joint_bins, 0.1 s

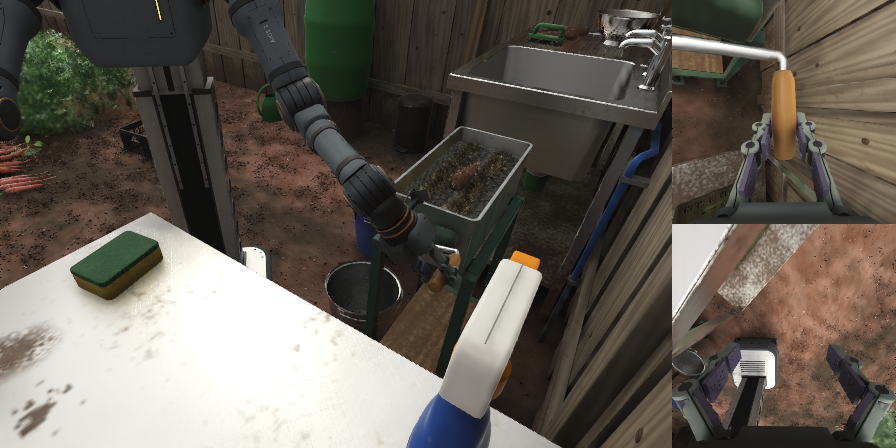R joints 45 4 64 3 -109 -2, 619 -251 872, 0 0 -100, 0 -100 0, 106. L joints 32 21 57 -18 -75 -45, 593 536 789, 14 61 -78, 58 59 57, 29. Torso joints 691. Camera 1052 259 1280, -79 14 -60, 16 99 1

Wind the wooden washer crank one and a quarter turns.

128 128 128 128 128 128 255 129 127 123 126 132 130 61 128
